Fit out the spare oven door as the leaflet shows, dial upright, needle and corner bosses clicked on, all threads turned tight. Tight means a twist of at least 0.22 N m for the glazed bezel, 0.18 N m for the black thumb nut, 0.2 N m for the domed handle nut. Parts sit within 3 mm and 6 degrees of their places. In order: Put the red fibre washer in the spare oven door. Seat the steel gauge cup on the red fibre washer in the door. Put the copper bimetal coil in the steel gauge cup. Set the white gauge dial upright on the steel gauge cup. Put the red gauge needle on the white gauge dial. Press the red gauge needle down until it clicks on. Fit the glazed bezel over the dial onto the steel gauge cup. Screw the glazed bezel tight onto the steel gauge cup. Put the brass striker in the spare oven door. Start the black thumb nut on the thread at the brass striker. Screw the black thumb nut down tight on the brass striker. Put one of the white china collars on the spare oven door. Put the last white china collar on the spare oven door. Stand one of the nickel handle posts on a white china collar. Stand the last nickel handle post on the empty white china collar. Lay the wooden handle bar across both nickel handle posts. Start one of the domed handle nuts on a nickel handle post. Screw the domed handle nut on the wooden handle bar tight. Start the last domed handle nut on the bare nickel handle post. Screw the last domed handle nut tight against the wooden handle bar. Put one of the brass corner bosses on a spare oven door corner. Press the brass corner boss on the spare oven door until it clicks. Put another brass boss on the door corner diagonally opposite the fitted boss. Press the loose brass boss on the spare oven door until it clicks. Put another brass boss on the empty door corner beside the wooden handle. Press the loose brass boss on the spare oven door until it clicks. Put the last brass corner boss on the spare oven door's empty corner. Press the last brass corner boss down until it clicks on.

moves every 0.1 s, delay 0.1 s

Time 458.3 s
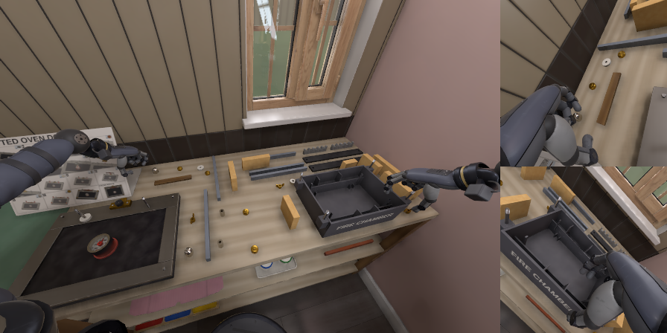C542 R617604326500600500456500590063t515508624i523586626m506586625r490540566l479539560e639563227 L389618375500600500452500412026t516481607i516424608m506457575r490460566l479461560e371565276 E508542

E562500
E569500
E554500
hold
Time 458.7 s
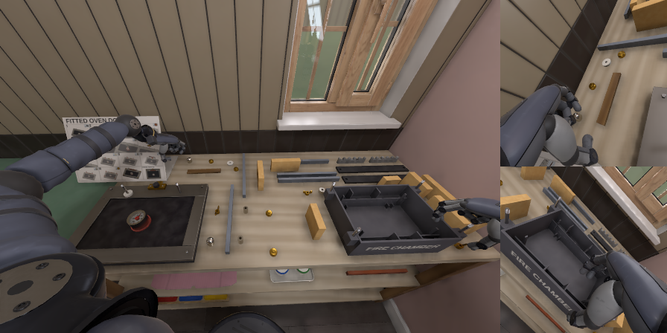C542 R637604296500600500478500597063t515508624i523586626m506586625r490540566l479539560e635563195 L426618397500600500433500426026t516481607i516424608m506457575r490460566l479461560e386565305 E522542

hold
hold
hold
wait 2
L510502503500499500500t500501500i500499500
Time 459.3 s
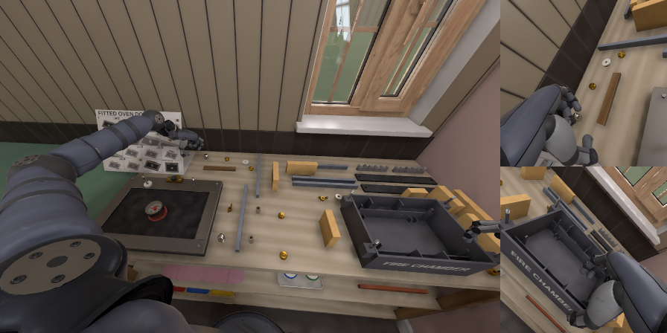C542 R641604286500600500485500599063t515508624i523586626m506586625r490540566l479539560e632563185 L439618402500600500428500431026t516481607i516424608m506457575r490460566l479461560e392565314 E526542

L521504507500498500500
L532507512500497500500
L539508515500495500500
L545509516500494500500
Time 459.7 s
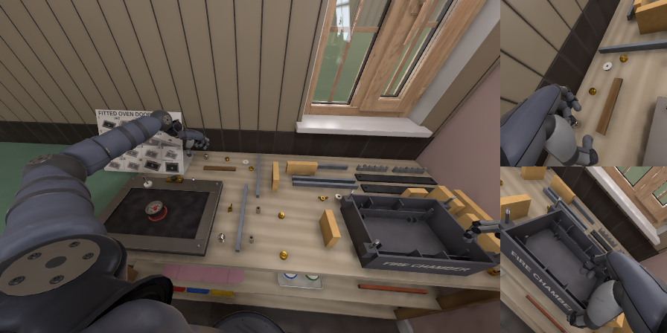C542 R641604286500600500485500599063t515508624i523586626m506586625r490540566l479539560e632563185 L446619405500600500430500429027t516482607i516424608m506457575r490460566l479461560e396567317 E526542

L546509516500493500500
L547510516500493500500
L547510517501493500500
L546513517501493501500
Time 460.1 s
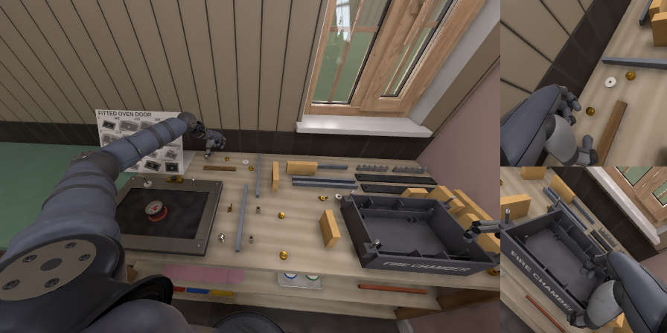C542 R641604286500600500485500599063t515508624i523586626m506586625r490540566l479539560e632563185 L466623412500600499437500422027t516482607i516424608m506457575r490460566l479461560e409572327 E526542

L545515517501493501500
L544518516501493500500e542506517
L541523514500493500500
L531527511501495500500
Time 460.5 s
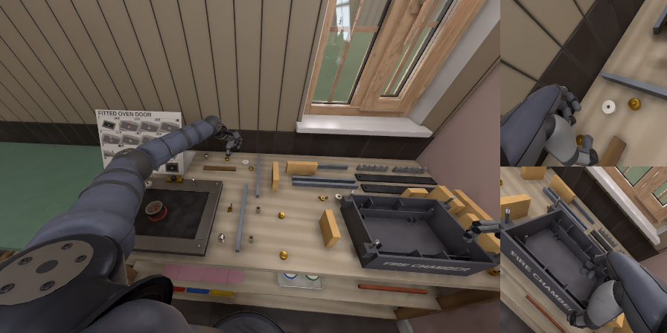C542 R641604286500600500485500599063t515508624i523586626m506586625r490540566l479539560e632563185 L486630419500600500446500416027t516482607i516424608m506457575r490460566l479461560e426576334 E526542

L521530507501496500500
L510527504
L504521502500499500500
L500512500500499500500
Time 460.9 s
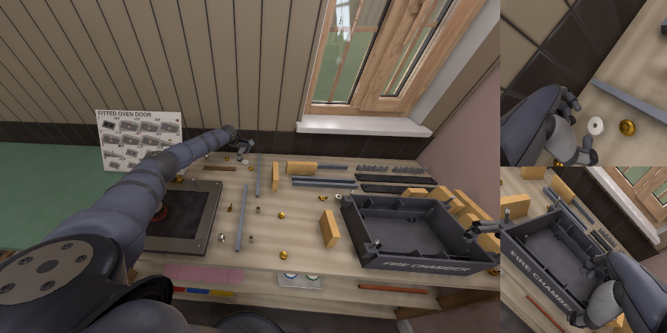C542 R641604286500600500485500599063t515508624i523586626m506586625r490540566l479539560e632563185 L496642422500600500451500413027t516482607i516424608m506457575r490460566l479461560e439580336 E526542

hold
hold
hold
hold
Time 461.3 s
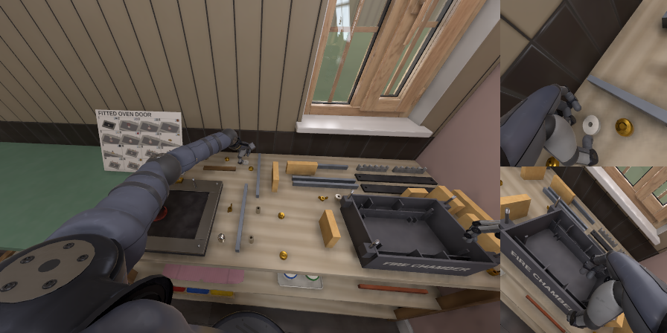C542 R641604286500600500485500599063t515508624i523586626m506586625r490540566l479539560e632563185 L496645422500600500452500413027t516482607i516424608m506457575r490460566l479461560e441582336 E526542

hold
L501507500
L501514501
L501517500
L500515500
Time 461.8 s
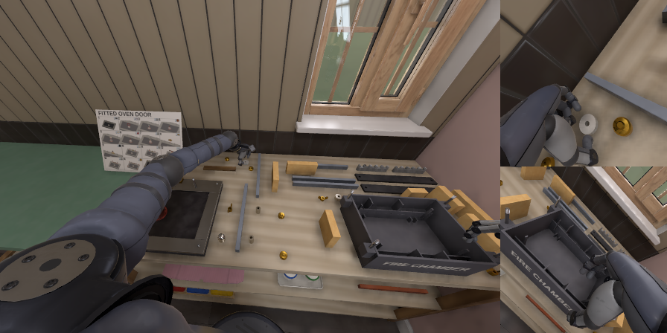C542 R641604286500600500485500599063t515508624i523586626m506586625r490540566l479539560e632563185 L496648423500600500452500413027t516482607i516424608m506457575r490460566l479461560e442583336 E526542

L500510500
L500503500
Lt499500500
hold
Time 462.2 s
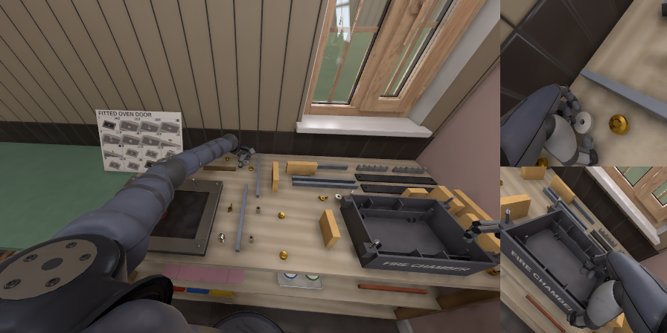C542 R641604286500600500485500599063t515508624i523586626m506586625r490540566l479539560e632563185 L496652423500600500452500413027t516482607i516424607m506457575r490460566l479461560e444585336 E526542

Lt500495500i500504501
Li500505501
hold
Lt501498500i501505500
Li501505500
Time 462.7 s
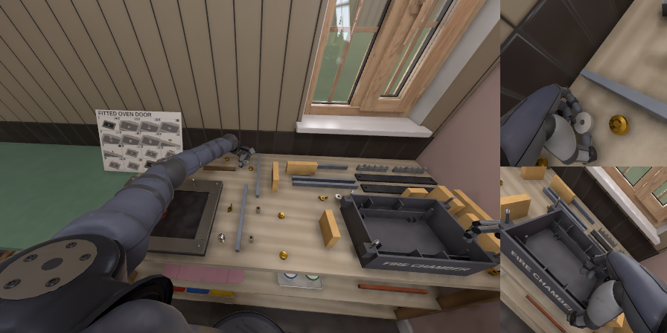C542 R641604286500600500485500599063t515508624i523586626m506586625r490540566l479539560e632563185 L496651423500600500452500413021t516478607i517428607m506457575r490460566l479461560e444585335 E526542

Li500505500
Lt500497500i500505501
Lt500501500i500500501
Lt500498499i500502499m500500499r500500499l500500499
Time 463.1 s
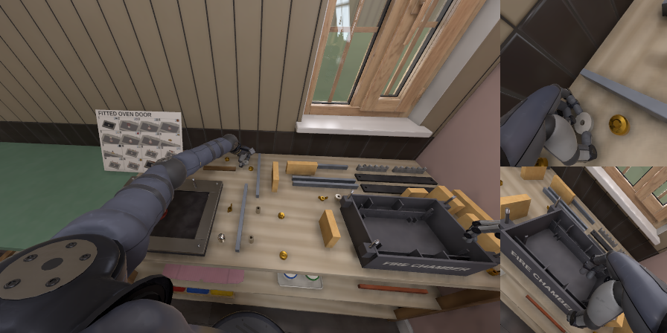C542 R641604286500600500485500599063t515508624i523586626m506586625r490540566l479539560e632563185 L496651423500600500452500413017t517477607i517433608m506457575r490460566l479461560e444585336 E526542

Lt500496498i500503498m500500497r500500497l500500497
Ll501500497
Lt501496499i501505499m500500497r500500497
L500499500m500500497r500500497l501499497
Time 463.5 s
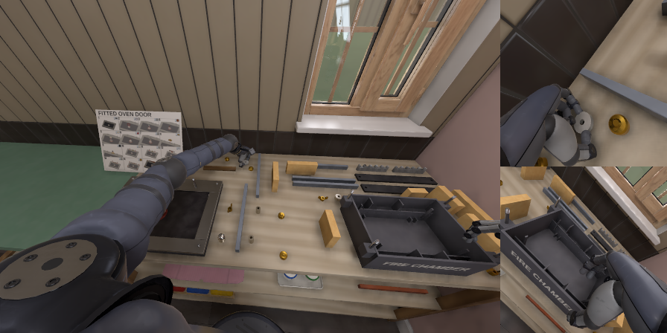C542 R641604286500600500485500599063t515508624i523586626m506586625r490540566l479539560e632563185 L496652423500600500452500413016t517475606i517433607m506457572r490460563l479461557e444585335 E526542

L498490498t500497499m500500497
L495480495m500500497r500500497l500500498
L485473487m500500497r500500497l500500498
L475473477e449485491
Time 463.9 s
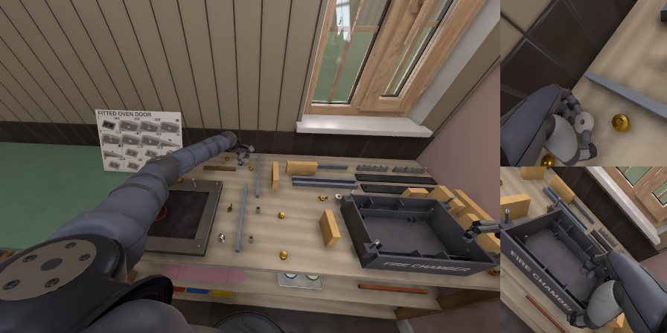C542 R641604286500600500485500599063t515508624i523586626m506586625r490540566l479539560e632563185 L495646421500600500452500413015t517475607i518433608m506457568r490460560l479460554e440583335 E526542

L467476470m500500497r500499498l500499498
L465478467
L463480465m500500497r500499498
L463481466
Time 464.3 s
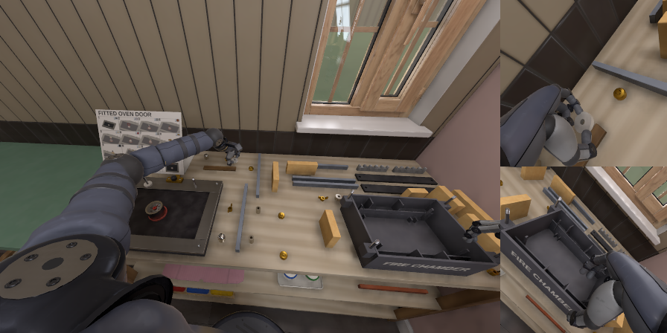C542 R641604286500600500485500599063t515508624i523586626m506586625r490540566l479539560e632563185 L481636408500600501452500412015t517475607i518433608m506457565r490460558l479459552e418577330 E526542

L463483465m500499499r499499499l500499499
L463483465
L463484465
L463484465m500499499r500498499
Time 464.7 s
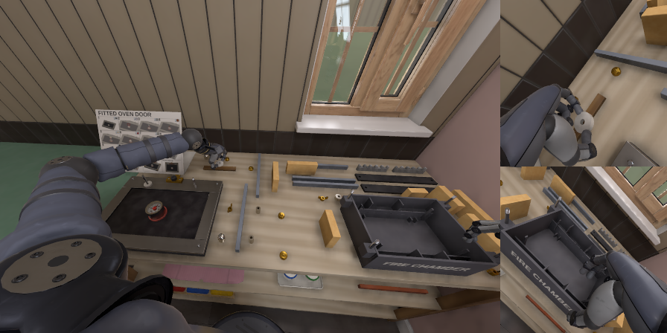C542 R641604286500600500485500599063t515508624i523586626m506586625r490540566l479539560e632563185 L465629394500600501452500412016t517475607i518433608m506456563r490459557l478458551e398570319 E526542

L462486465
L462488465
L465493468
L471499472
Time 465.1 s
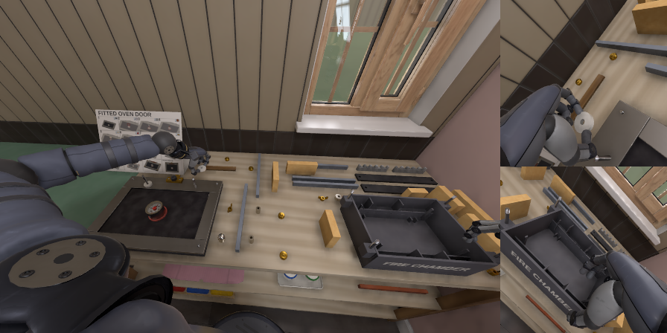C542 R641604286500600500485500599063t515508624i523586626m506586625r490540566l479539560e632563185 L449623379500600500452500412016t517475607i518433608m506455562r490457556l478458551e383559304 E526542

L481508482
L490514492
L497511498
hold
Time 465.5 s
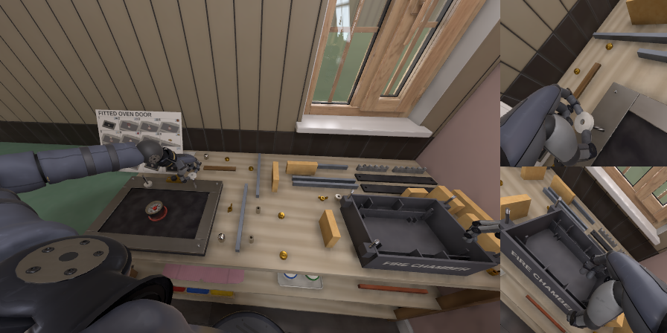C542 R641604286500600500485500599063t515508624i523586626m506586625r490540566l479539560e632563185 L442626373500600500451500413016t517475607i518433608m506455562r490457556l478458551e379553295 E526542

hold
hold
hold
hold
hold
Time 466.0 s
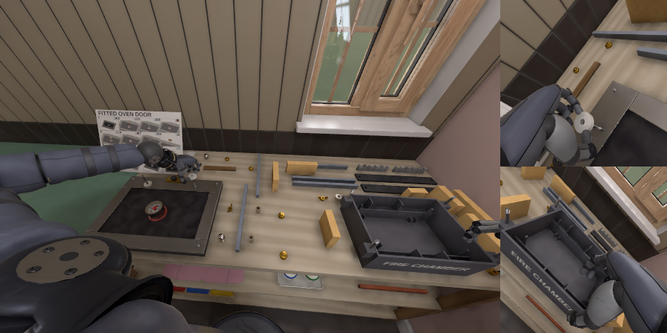C542 R641604286500600500485500599063t515508624i523586626m506586625r490540566l479539560e632563185 L442627372500600500452500413016t517475607i518433608m506455562r490457556l478458551e379553295 E526542

L500499501
hold
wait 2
L500501499
hold
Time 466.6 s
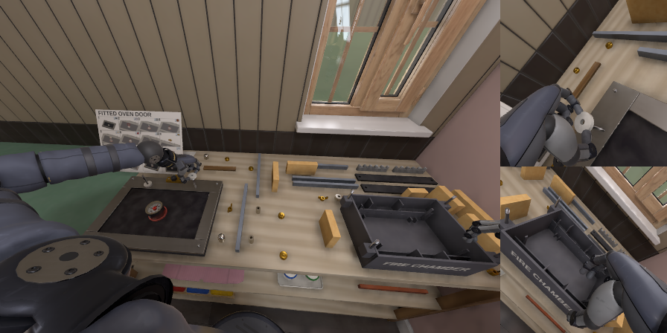C542 R641604286500600500485500599063t515508624i523586626m506586625r490540566l479539560e632563185 L442627373500600500452500413016t517475607i518433608m506455562r490457556l478458551e379553295 E526542

L500503499
L500505499
L500506500
L500505500
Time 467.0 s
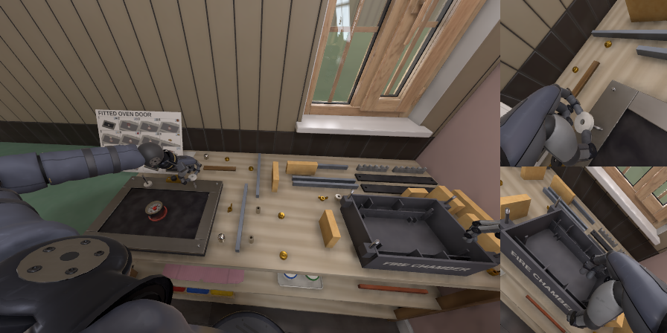C542 R641604286500600500485500599063t515508624i523586626m506586625r490540566l479539560e632563185 L442628372500600500451500413016t517475607i518433608m506455562r490457556l478458551e379553296 E526542

L500505500
L500506500
L500506500
L500506499
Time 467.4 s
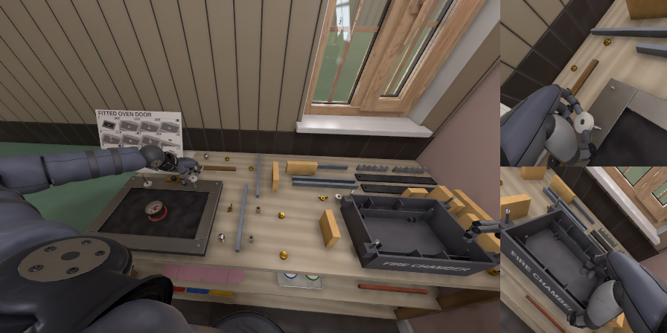C542 R641604286500600500485500599063t515508624i523586626m506586625r490540566l479539560e632563185 L442630372500600500452500413016t517475607i518433608m506455562r490457556l478458551e379554296 E526542

L500506499
L500506500
L500506500
L500505500
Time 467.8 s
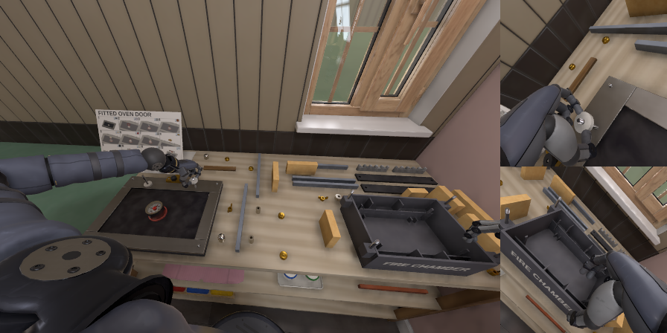C542 R641604286500600500485500599063t515508624i523586626m506586625r490540566l479539560e632563185 L442633372500600500451500413016t517475606i518433608m506455562r490457556l478458551e379555297 E526542

L500505500
L500506500
L500506500
L500506500
